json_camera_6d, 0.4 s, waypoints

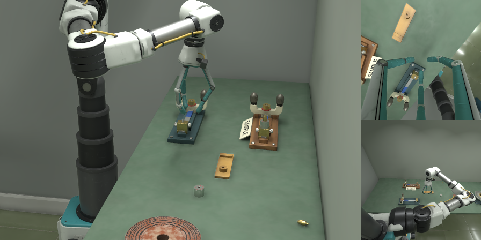R 27 -36 1680, -6 91 40, -99 -12 12, 42, tips 0 -27 199, 23 13 199, -24 14 200. Base. Camera 795, -1 -92 -40
{"arm": {"position": [0.027, -0.036, 1.680], "rotation": [-0.157, 0.387, -0.909, -0.986, -0.119, 0.119], "gripper": 0.042, "thumb": [0.000, -0.027, 0.199], "index": [0.023, 0.013, 0.199], "middle": [-0.024, 0.014, 0.200]}, "base": [0.000, 0.000, 0.000]}

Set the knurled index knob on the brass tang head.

{"arm": {"position": [0.027, -0.035, 1.679], "rotation": [-0.156, 0.388, -0.908, -0.986, -0.118, 0.119], "gripper": 0.042, "thumb": [0.000, -0.027, 0.199], "index": [0.023, 0.013, 0.199], "middle": [-0.024, 0.014, 0.200]}, "base": [0.013, -0.104, -0.001]}
